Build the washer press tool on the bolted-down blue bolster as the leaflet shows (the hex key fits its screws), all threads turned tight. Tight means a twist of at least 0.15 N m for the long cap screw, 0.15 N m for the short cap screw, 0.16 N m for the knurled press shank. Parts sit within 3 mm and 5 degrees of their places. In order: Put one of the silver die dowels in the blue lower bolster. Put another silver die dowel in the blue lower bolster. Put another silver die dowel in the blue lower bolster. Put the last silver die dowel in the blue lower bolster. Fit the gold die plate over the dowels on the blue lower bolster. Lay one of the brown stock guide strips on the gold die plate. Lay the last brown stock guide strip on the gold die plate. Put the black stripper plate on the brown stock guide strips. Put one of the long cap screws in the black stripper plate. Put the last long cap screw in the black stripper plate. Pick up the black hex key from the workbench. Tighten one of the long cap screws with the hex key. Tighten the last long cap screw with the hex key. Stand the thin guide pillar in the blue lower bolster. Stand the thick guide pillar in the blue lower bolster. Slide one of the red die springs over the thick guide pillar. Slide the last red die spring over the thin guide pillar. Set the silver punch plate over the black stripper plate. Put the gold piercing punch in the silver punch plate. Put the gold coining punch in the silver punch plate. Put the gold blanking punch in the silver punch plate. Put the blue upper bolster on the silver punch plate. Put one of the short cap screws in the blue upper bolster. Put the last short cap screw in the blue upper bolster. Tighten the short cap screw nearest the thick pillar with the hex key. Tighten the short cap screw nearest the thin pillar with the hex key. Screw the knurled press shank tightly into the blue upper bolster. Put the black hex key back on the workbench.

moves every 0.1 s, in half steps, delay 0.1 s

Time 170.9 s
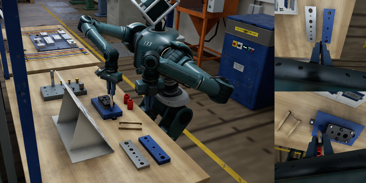C526 R474674587501600500416501554016e433595647 L519648506500600500596500529005e589621502

hold
hold
hold
R500510500
R500522500
R500526500
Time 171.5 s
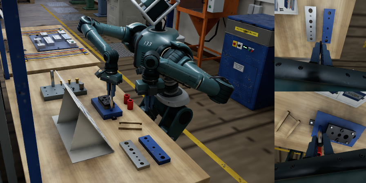C526 R474676587501600500416501554016e433596646 L519648506500600500596500529005e589621502

R500520500e501504494
R500510500 L500500500
hold
hold
hold
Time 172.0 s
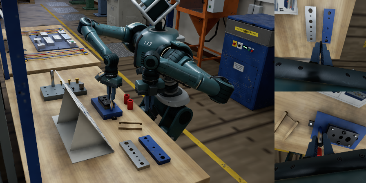C526 R474679587501600500416501554016e433597645 L519648506500600500596500529005e589621502

R500504500500500500514
hold
hold
hold
R500488500
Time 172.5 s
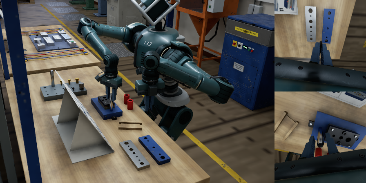C526 R474680587501600500416501554030e433597645 L519648506500600500596500529005e589621502

R500466500
R500446502500500500515
R497436504
R477436517
R448444539
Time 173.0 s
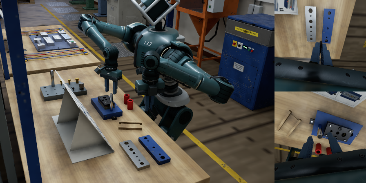C526 R473667588501600500416501554045e433591650 L519648506500600500596500529005e589621502

R419460559
R403478571
R396494578
R394500580e496514611
R394502578502502500500
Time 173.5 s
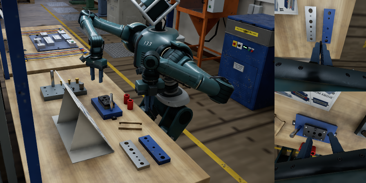C526 R448661606501600499416501554045e429592679 L519648506500600500596500529005e589622502

R394500576
R394500578
R392500577
R394502578e517516565
R394502578
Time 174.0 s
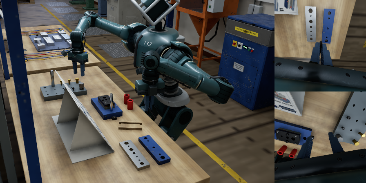C526 R419662627501600500417501555045e433598701 L519648506500600500596500529005e589622502

R394500576
R394502576500502500500
R394502576
R394500576
R398500574e498506500
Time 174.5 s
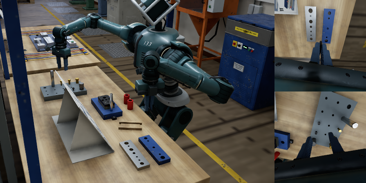C526 R391662647501600500417501556045e435602708 L519648506500600500596500529005e589621502

R403506569e494504489
R422514553
R451524531
R478524511
R494512501
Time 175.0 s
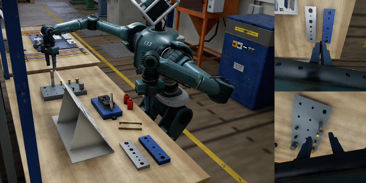C526 R374666659501600500417500556045e433605706 L519648506500600500596500529005e589621502

hold
hold
hold
R500518500
R500534498500502502500
R500544500
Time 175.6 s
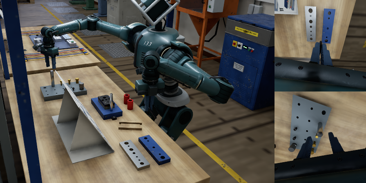C526 R374669659500600500417500556045e433606706 L519648506500600500596500529005e589621502

R500544500
R500542500
R500536500
R500520498
R500508500
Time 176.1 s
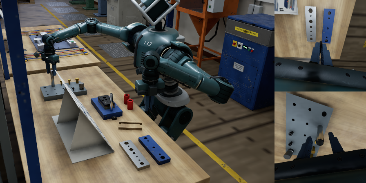C526 R374679659499600500417499556045e432610705 L519648506500600500596500529005e589621502

hold
R500500500500500500460
R500500500500500500460
R500498500500500500461
hold
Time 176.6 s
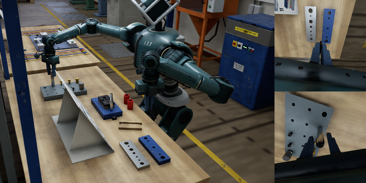C526 R374680659499600500417499556026e432610705 L519648506500600500596500529005e589621502

hold
R500500500
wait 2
R500480500
R502458500
R507434497
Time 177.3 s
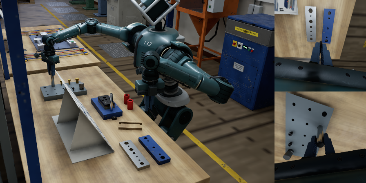C526 R374676659500600500417500556020e433608706 L518648506500600500596500529005e589621502

R520422491
R548426477e516464518
R578442465
R599464456500498498500
R608484451
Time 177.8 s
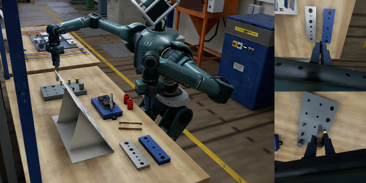C526 R389660652499600500417499556020e437602711 L519648506500600500596500529005e589621502

R610500449
R612508449
R613510447
R613514447e494488485
R613516447500498498500
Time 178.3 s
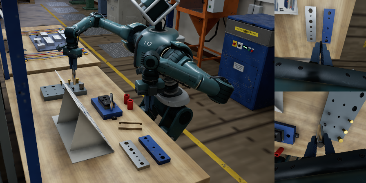C526 R418662639500600500417500556020e437600712 L519648506500600500596500529005e589621502

R615516448
R613514447
R613514447
R604518452e477482432
R593520457e480484428
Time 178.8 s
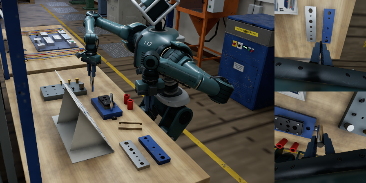C526 R448666626500600500416500555020e432597698 L519648506500600500596500529005e589621502

R563526471e484498445
R533530484498498500500e491506466
R511520494e494510487
R504506499e499504496
hold
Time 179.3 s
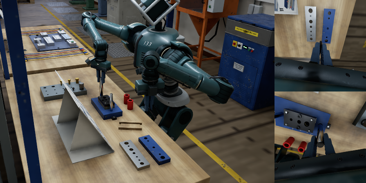C526 R457671622501600499416501554020e430597690 L519648506500600500596500529005e589621502

hold
R498502500
R498506500
R498514500
R500518500
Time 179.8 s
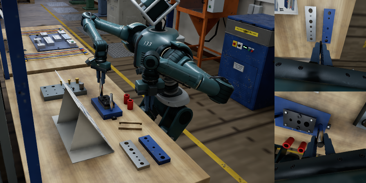C526 R456673622501600499416501554020e429598690 L519648506500600500596500529005e589621502

R500512500
hold
hold
hold
R500510500
R500522500
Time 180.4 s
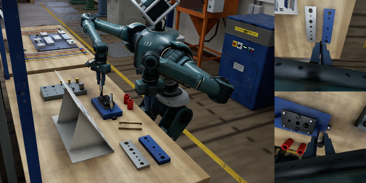C526 R456676622501600499416501554020e429599689 L519648506500600500596500529005e589621502

R500524500
R500518500
R500510500
hold
hold
R500506500500502500513
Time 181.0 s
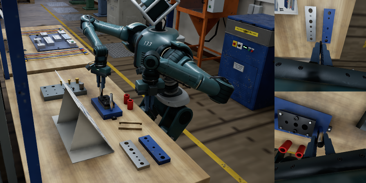C526 R456679622501600499416501554020e428601688 L519648506500600500596500529005e589621502

hold
hold
hold
R500496500
R500482500
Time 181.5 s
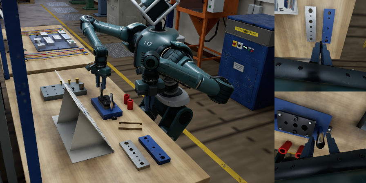C526 R456680622501600499416501555033e428602688 L519648506500600500596500529005e589621502

R500464500
R502450500
R502446502e510468512
R500450500e511468510
R500458500
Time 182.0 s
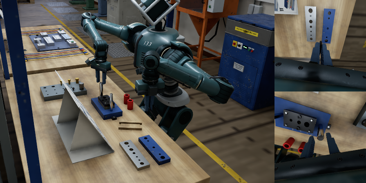C526 R457669622501600499417501555033e430595691 L519648506500600500596500529005e589621502

R500476500500498498500
R500492500
hold
hold
B497502500
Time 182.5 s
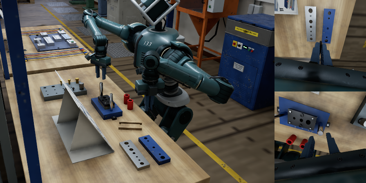C526 R456665622501600499416501554033e431594692 L519648506500600500596500529005e589621502

B488508500
B476516499
B465523499
B456529499
B452532499
